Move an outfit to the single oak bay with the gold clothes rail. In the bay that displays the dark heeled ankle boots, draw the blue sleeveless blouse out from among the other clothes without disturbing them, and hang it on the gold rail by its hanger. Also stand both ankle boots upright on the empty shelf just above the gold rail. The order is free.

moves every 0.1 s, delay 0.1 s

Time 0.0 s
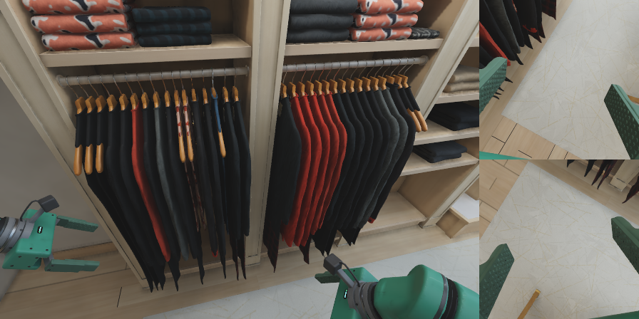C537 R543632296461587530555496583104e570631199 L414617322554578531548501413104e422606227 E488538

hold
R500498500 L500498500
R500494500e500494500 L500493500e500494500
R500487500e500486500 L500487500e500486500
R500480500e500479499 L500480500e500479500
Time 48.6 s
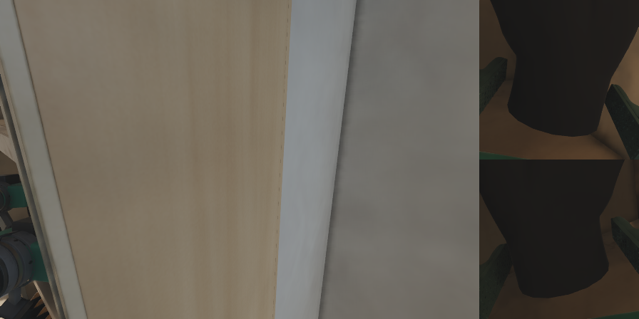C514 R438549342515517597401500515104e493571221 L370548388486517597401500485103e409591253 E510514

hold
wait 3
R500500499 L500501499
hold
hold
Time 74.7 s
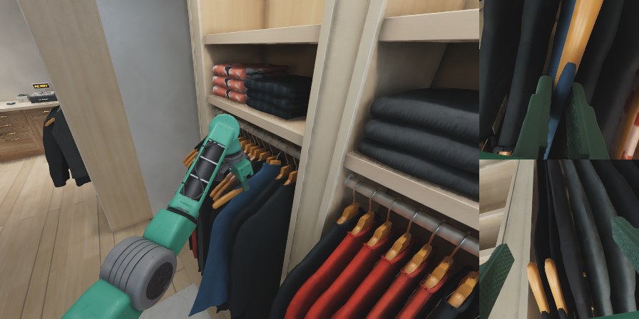C528 R581621204532593520447500585104e495619154 L509606398523597513448501585015e458585313 E557529

L502486503501500501500
L505489504
L506490504
L508491505
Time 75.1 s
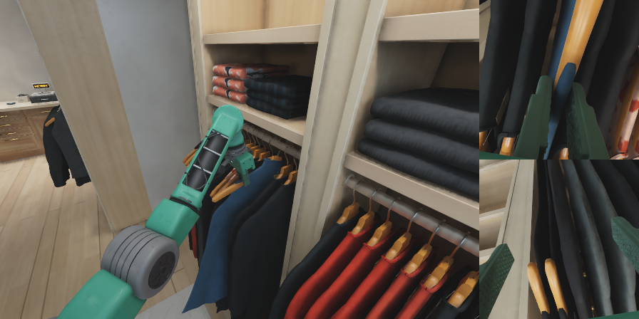C528 R581621204532593520447500585104e495619154 L510602399521597513448500585015e459580314 E557529

L508493505501500499500
L508497505
L509498506
L509502506
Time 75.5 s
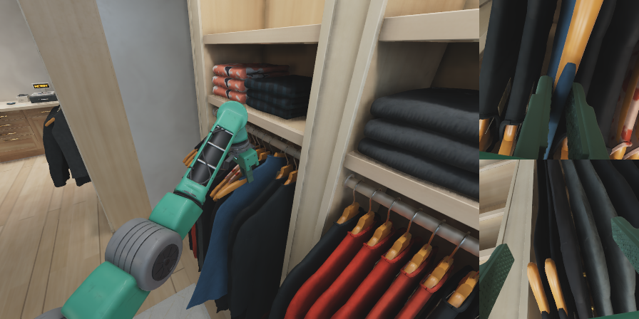C528 R581621204532593520447500585104e495619154 L514601401522597514448500585015e461578315 E557529

L508505505
L506509504
L506511503
L504514502
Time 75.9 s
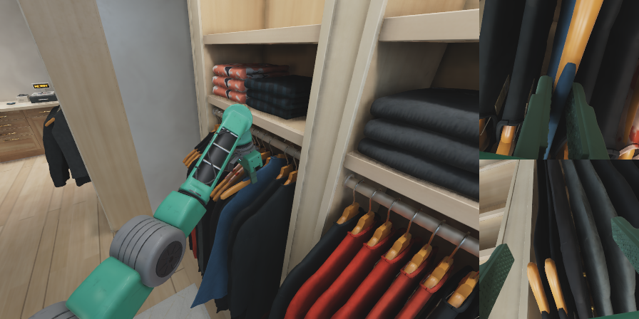C528 R581621204532593520447500585104e495619154 L516605403522597514448499585015e462578316 E557529

L502516501
L499519500
L497520499
L494517497
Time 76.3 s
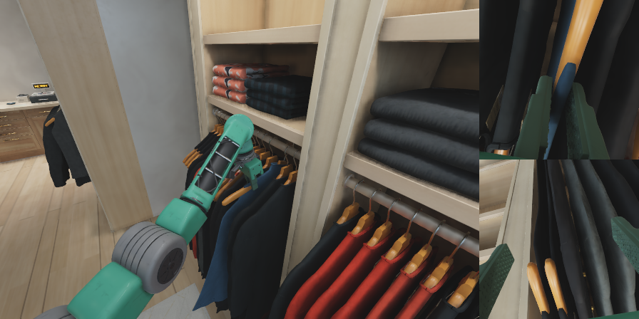C528 R581621204532593520447500585104e495619154 L517611403522596514448499585015e462582316 E557529

L491515495
L486512491
L481509488
L476504485
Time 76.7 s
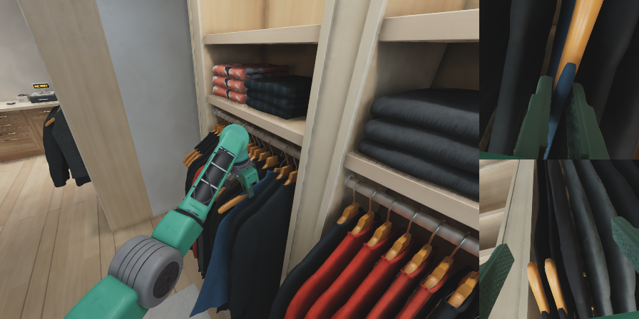C528 R581621204532593520447500585104e495619154 L512617401522597514448500585015e460588313 E557529

L473502483
L469500481
L466500480
L461499477
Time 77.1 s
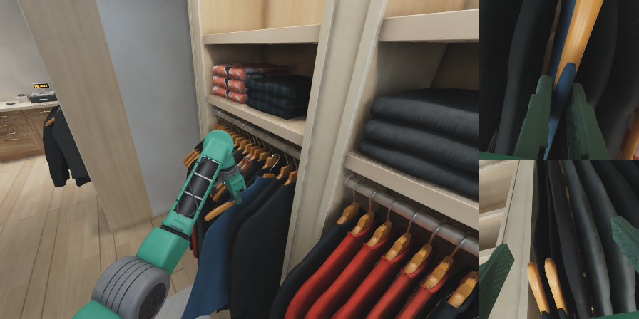C528 R581621204532593520447500585104e495619154 L501619393522597513448500585015e454596307 E557529

L458499474
L456499472
L455500472
L454501472
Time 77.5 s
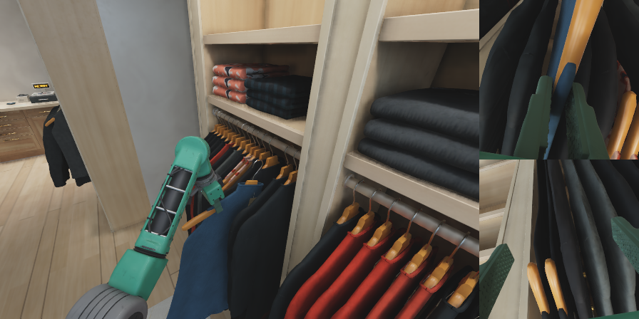C528 R581621204532593520447500585104e495619154 L482619382522597513448500585015e443604295 E557529

L453503472e478508465
L452506471
L452508471
L451512470
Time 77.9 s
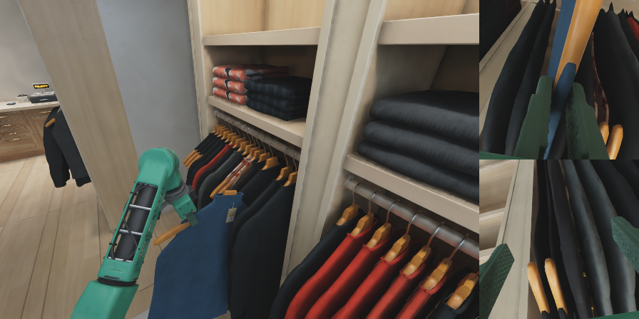C528 R581622204532593520447500585104e494619153 L465622372522596514448500585015e436608284 E557529

L450512469
L449513468
L449514468
L450514469
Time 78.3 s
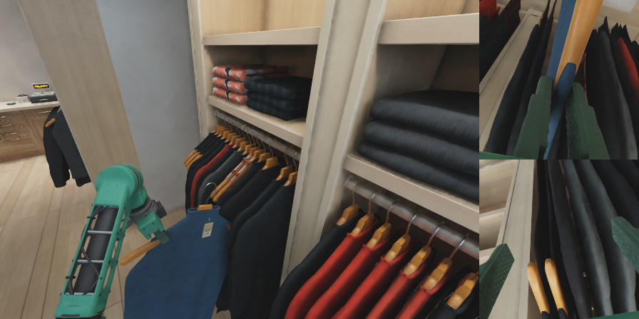C528 R581622204532593520447500585104e494619153 L446627359522596514448500585015e430612270 E557529

L451514469
L450514469
L449514468
L449514469
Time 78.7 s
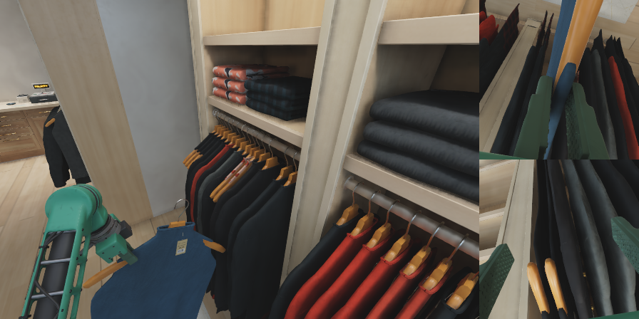C528 R581622204532593520447500585104e494619153 L426633347523596515448499585015e428615257 E557529

L451513471e504505484
L451511476499499501500e503504493
L451509485e499502504
L453503502500498501500e491497515
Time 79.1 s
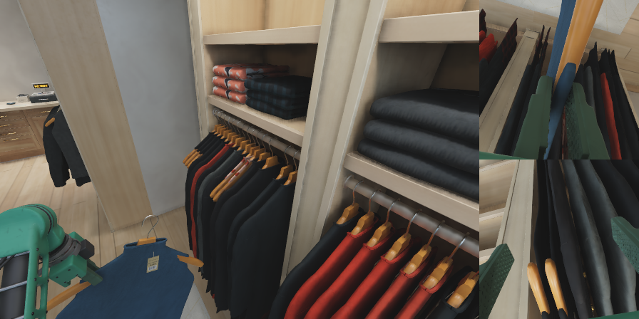C528 R581621204532593520447500585104e495619154 L406637337522596514447500585015e429616250 E557529

L454500517e484495526
L456495531501497501500
L455493539501497501500
L455491543501497501500e469490544
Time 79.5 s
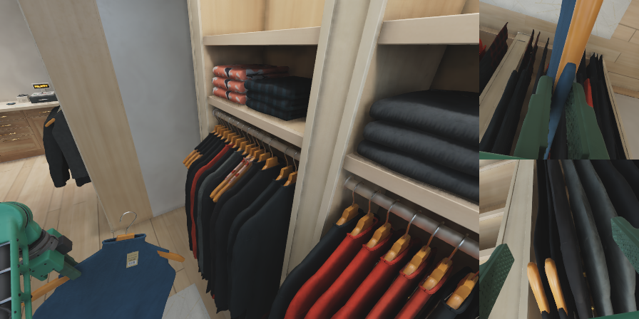C528 R581622204532593520447500585104e494619153 L386638346521597515445499583015e420614264 E557529

L456490544502497501500e469484542
L457491544502497502500e470483540
L457491544502497502500e469483539
L457491543501497501500
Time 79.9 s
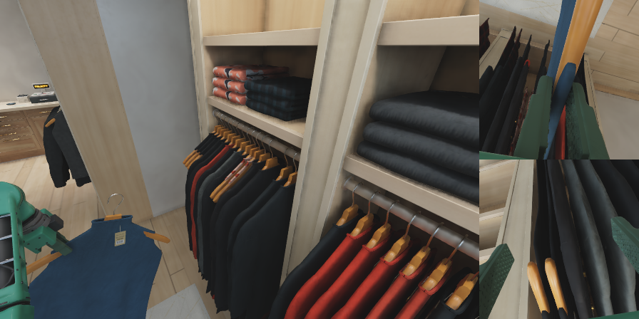C528 R581622204532593520447500585104e494619153 L371636362519597518442496581015e411610277 E557529

L457490544501497500500
L457490543501497501500
L459491542502497501500
Re500499500 L461491540502497501500e471479533
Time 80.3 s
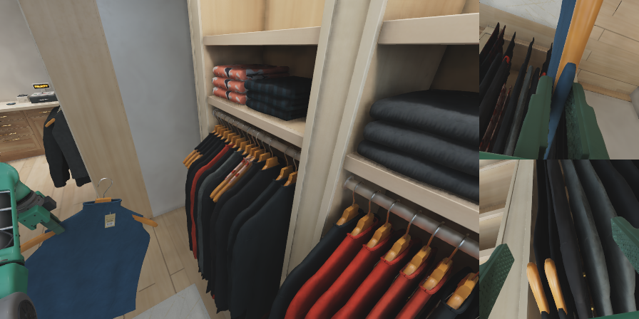C528 R581622204532593520447500585104e494619153 L354633379517597519439495579015e399602292 E557529

L462491539502497501500
L463491537501497501500
L467491533
L472493529501498500500
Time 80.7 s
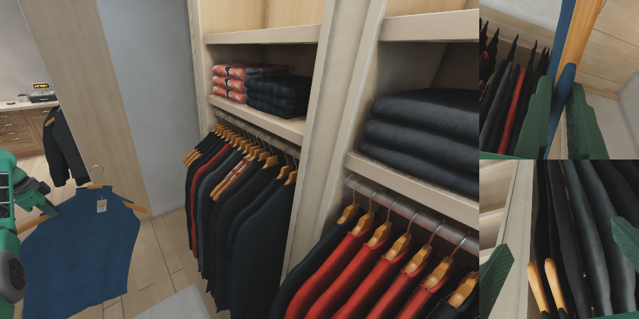C528 R581621204532593520447500585104e494618153 L340629394515597521437493577015e387591306 E557529

L477494524
L482494518501498501500
L490495510
hold
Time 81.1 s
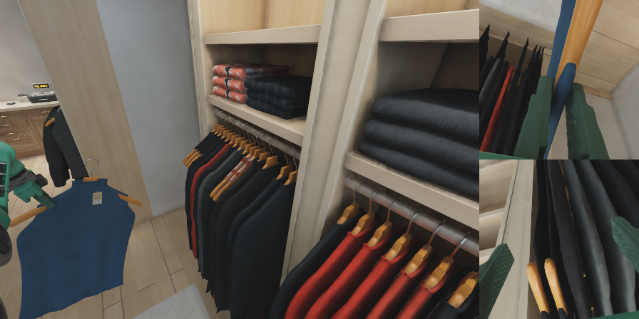C528 R581621204532593520447500585104e494618153 L331628402514596523435492576015e381576313 E557529

hold
L500498502501500500500
hold
hold
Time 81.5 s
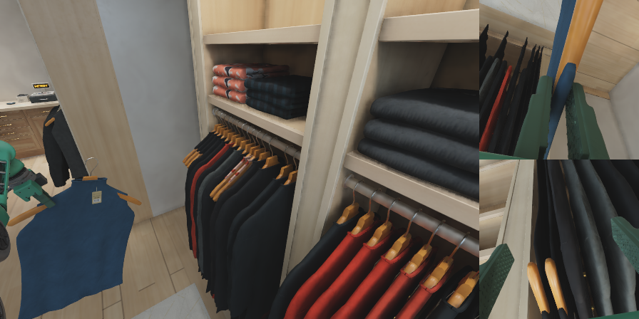C528 R581621204532593520447500585104e494618153 L331628403514596523435491575015e380574314 E557529

hold
hold
hold
L499498501501500500500
hold
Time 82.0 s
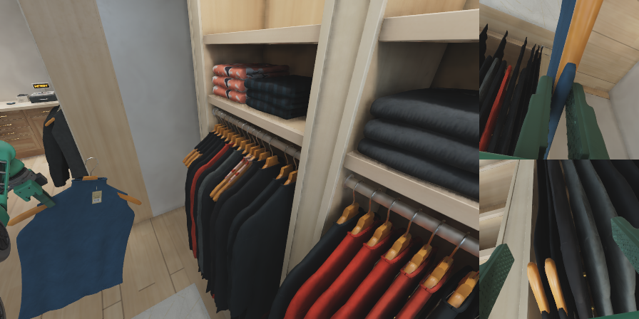C528 R581621204532593520447500585104e494618153 L331628403514596523435492575015e380574314 E557529

hold
B500501500
B499503500
B497505500
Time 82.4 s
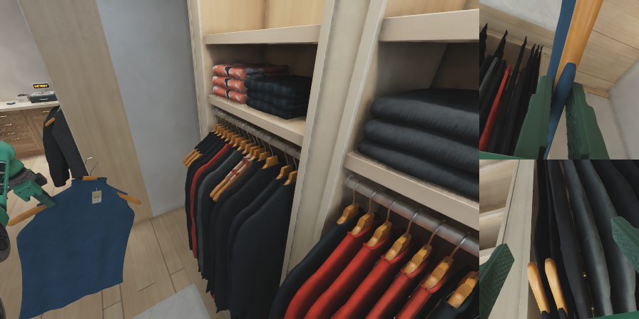C528 R581621204532593520447500585104e494618154 L331628403514596523435491575015e380574314 E557529

B495508500
B493512500
B491515500
B489518500
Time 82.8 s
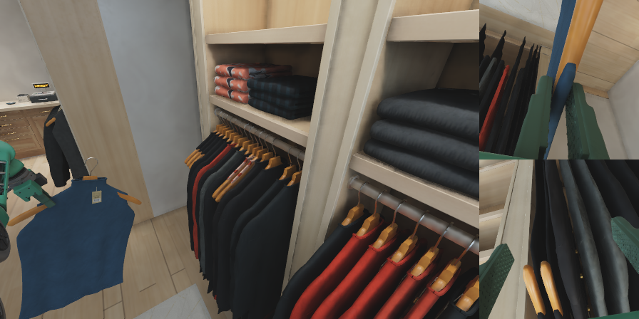C528 R581621204532593520447500585104e494618153 L331628403514596523435491575015e380574314 E557529

B488521500
B486524500
B485527500
B483529499
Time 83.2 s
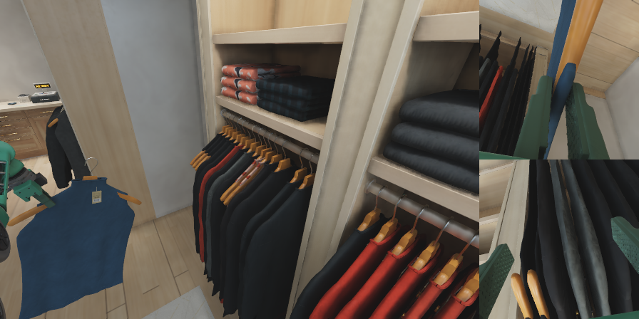C528 R581621204532593520447500585104e494618153 L331628403514596523435491575015e380574314 E557529

B481532499
B480535500
B478538500
B477540500
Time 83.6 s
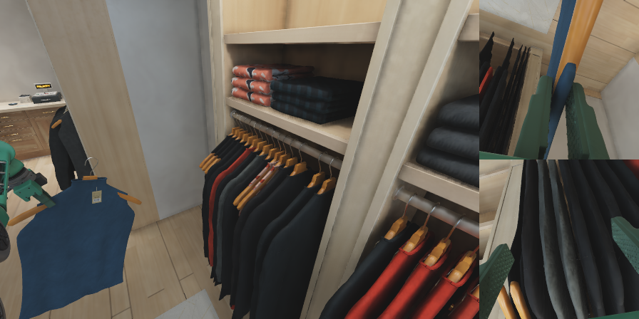C528 R581621204532593520447500585104e494618153 L331628403514596523435491575015e380574314 E557529

B476542500
B474544500
B473547499
B472549499
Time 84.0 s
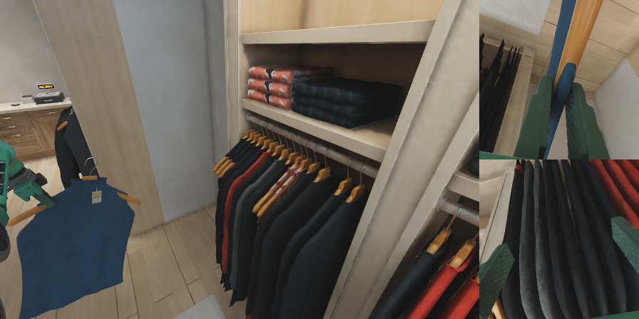C528 R581621204532593520447500585104e492618155 L331628403514596523435491575015e377574315 E557529

B470551500
B469553500
B468555500
B467557499
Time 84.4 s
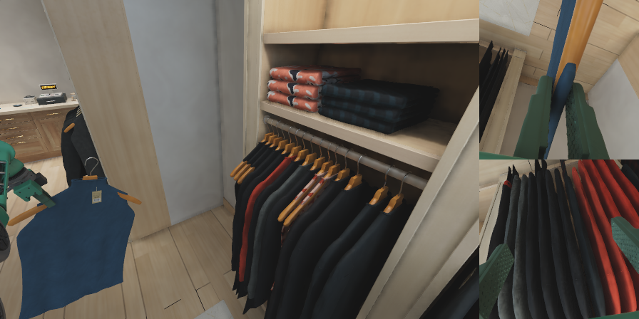C528 R581621204532593520447500585104e494618153 L331628403514596523435491575015e380574314 E557529

B466558499
B466560500
B465560500
B464562500
